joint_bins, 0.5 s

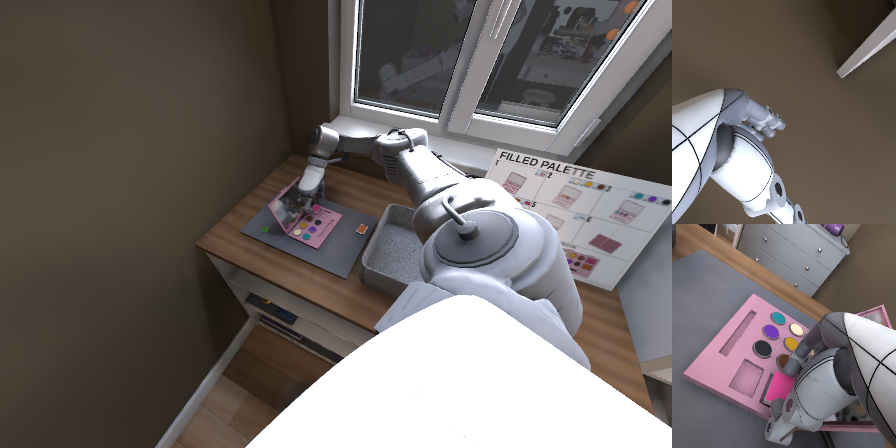R joints 53 56 -71 39 -54 88 59, 606 -433 837, -7 -2 -100, -27 96 0, 18, tips 16 28 123, 17 74 124, 7 49 68, -11 47 60. L joints -2 69 56 141 -120 90 -52, 451 425 1298, 89 -39 -23, -35 -92 18, 104, tips 9 10 133, 25 -112 135, 6 -113 135, -11 -113 131. Torso joints 754. Base. Head -44 48. Camera 111 -54 1450, 48 -46 -75, -69 -72 0

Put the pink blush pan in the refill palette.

127 124 127 122 128 128 124 7 128 127 128 128 128 128 128 128 128 128 128 128 128 128 128 128 128 128 128 255 128 128 128 128 128 128 128 128 128 128 128 128 128 128 128 128 128 128
